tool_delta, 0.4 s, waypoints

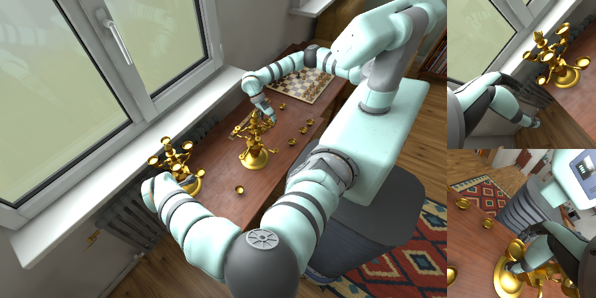R 125 740 721, 0 100 0, 62 0 -78, 53, tips 13 6 105, 20 72 106, 5 72 105. L -250 595 289, 1 100 0, 76 0 -65, 70, tips 12 2 105, 20 -80 105, 5 -80 105. Base. Camera 909, -9 79 61, 99 11 0

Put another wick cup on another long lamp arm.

R500500479500500500501t500500500i500499500m500500500 L500500500500500500501t500501500i500500500m500500500 B500500500
